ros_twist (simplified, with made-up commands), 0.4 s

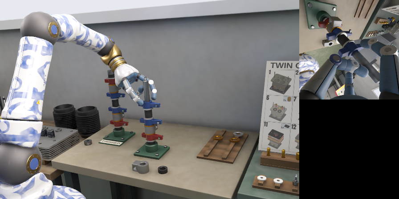R 507 13 966, 3 -67 -74, 1 -74 67, 51, tips 0 29 102, 31 17 147, -31 18 147. Base. Camera -173 -727 1268, 66 69 -28, 70 -71 -9

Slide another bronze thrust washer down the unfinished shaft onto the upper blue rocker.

twist: {linear: {x: 0.066, y: 0.084, z: 0.060}, angular: {x: 0.48, y: 0.02, z: 0.02}}
gripper: {position: 0.050}
thumb: {thumb_x: 0.000, thumb_y: 0.000, thumb_z: 0.000}
index: {index_x: 0.000, index_y: 0.000, index_z: 0.000}
middle: {middle_x: 0.000, middle_y: 0.000, middle_z: 0.000}
cmd_vel: {linear: {x: 0.000, y: 0.000}, angular: {z: 0.000}}
